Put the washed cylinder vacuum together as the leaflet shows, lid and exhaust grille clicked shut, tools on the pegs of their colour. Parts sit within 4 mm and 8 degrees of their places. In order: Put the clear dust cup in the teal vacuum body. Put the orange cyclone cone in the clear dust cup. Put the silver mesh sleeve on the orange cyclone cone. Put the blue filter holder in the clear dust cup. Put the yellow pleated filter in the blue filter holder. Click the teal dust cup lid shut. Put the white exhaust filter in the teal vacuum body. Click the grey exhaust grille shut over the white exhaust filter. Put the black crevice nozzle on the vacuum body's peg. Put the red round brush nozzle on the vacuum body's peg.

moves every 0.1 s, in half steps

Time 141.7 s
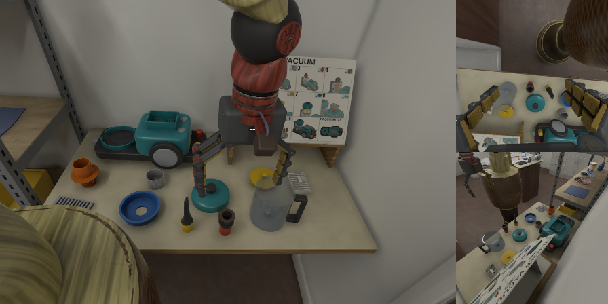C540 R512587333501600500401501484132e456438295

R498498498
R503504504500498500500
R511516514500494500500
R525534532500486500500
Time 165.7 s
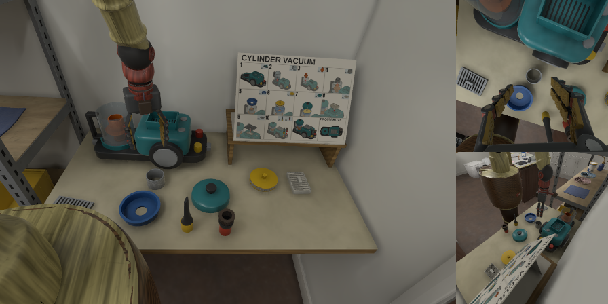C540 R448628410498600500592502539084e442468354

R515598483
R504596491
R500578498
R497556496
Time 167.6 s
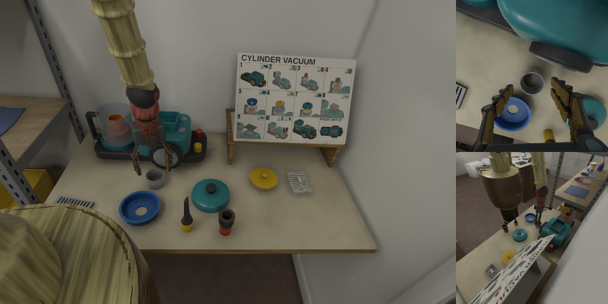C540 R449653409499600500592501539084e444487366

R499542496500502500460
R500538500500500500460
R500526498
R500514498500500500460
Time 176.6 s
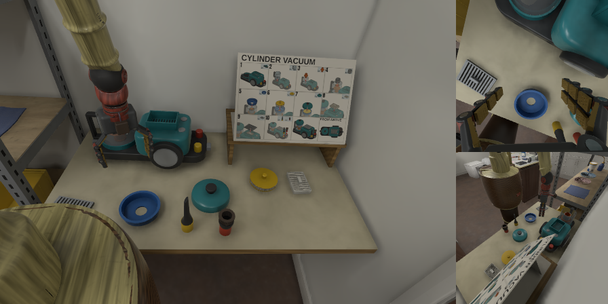C540 R432640401500600500586501550124e433475358

R540562416
R538560419
R536554425
R530544439
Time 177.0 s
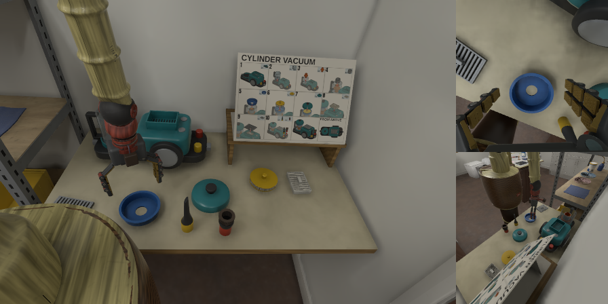C540 R440653385499600500586501550132e439483359

R521532455
R514518470
R507508482
R504504489
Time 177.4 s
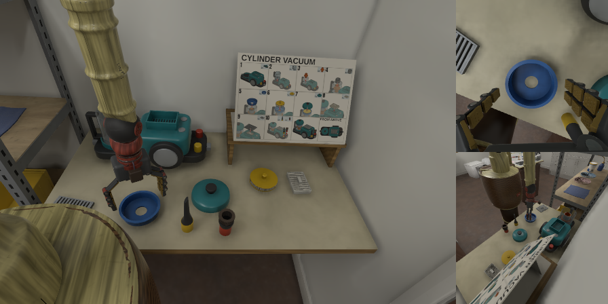C540 R443658378499600500586501550132e442486360

hold
hold
hold
R500496498
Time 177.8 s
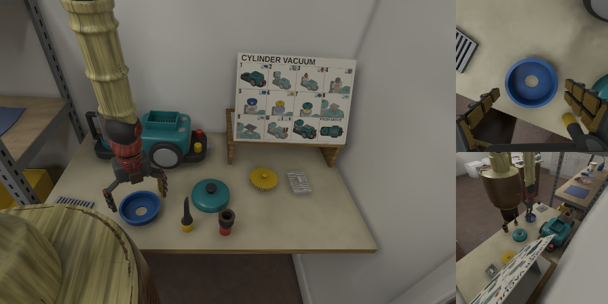C540 R443659378499600500586501550132e442487360

hold
R498496498
hold
hold
hold
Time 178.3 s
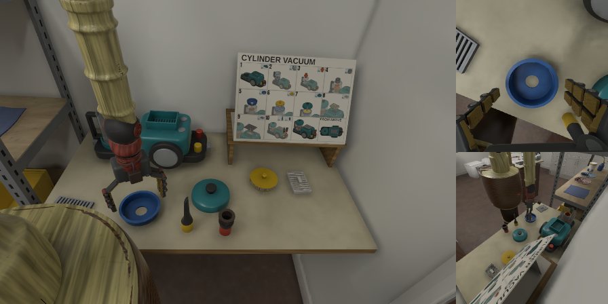C540 R443659378499600500586501550132e442487360

R500512498
R500526498
R500532498
R500526500500500500460
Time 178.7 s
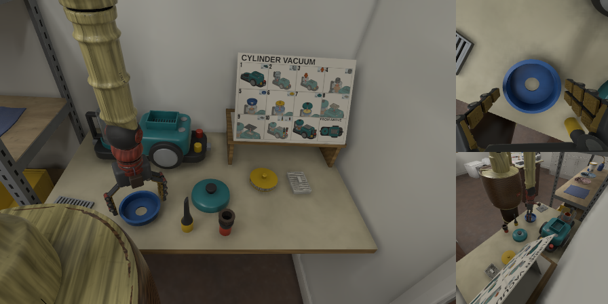C540 R443663378499600499586501550132e442491362

R500518498500500500460
R499510496500500500460
hold
R499498496502500500460
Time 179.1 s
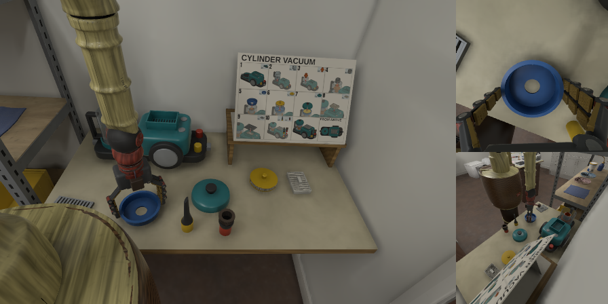C540 R443666378499600499586501550124e442494363

R500498498502500500490
R500498498500500500490
R502498498500500500490
hold
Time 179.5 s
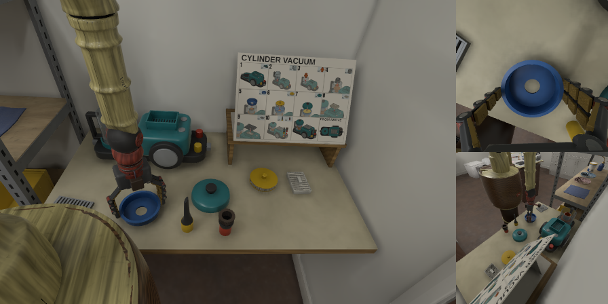C540 R443666378499600499586501550123e442494363

hold
hold
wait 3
R499500496
hold
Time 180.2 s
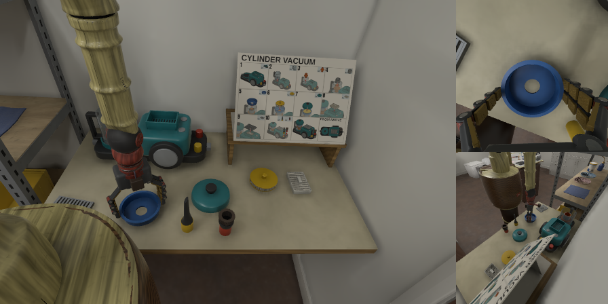C540 R443666378499600499587501550123e442494363

hold
R502480498
R500454500
R493422514e490436473
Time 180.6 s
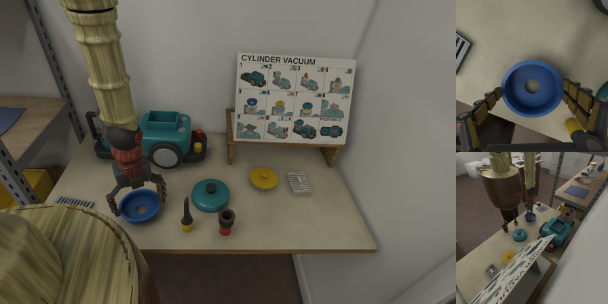C540 R443662378500600500586500550123e441490362

R485402526
R477396546
R469402559
R464414575
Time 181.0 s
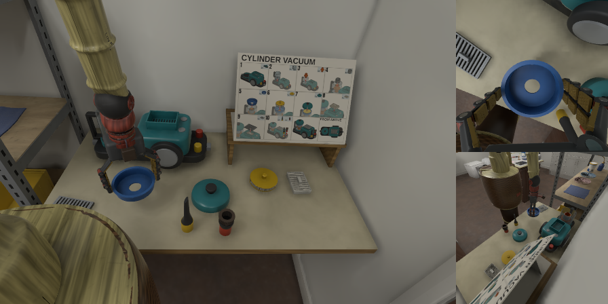C540 R440645385500600500587500550123e437474354

R462422581
R459430586
R457434589
R455438589
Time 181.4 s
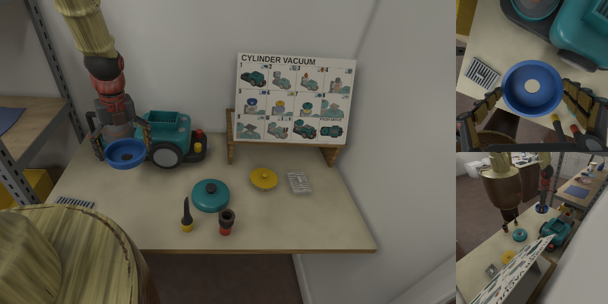C540 R430628404500600499587500550123e432468353

R458438591
R458438591
R457438589
R455438589
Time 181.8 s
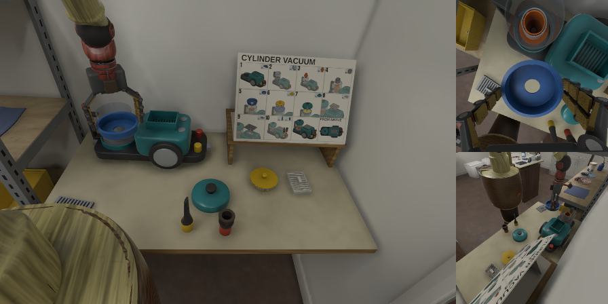C540 R421616423500600499587500550123e427467356

R456442591
R454450595
R456466595
R461500586
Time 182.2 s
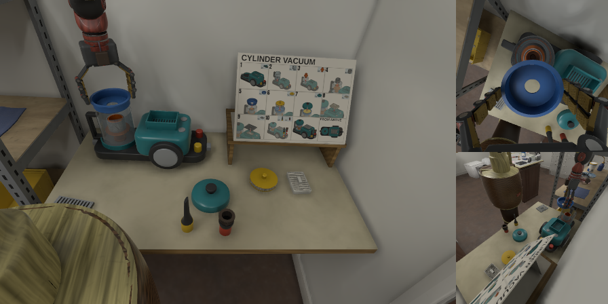C540 R412606443500600499587500550123e423471362

R467530568
R481546539
R493540516
R502526500
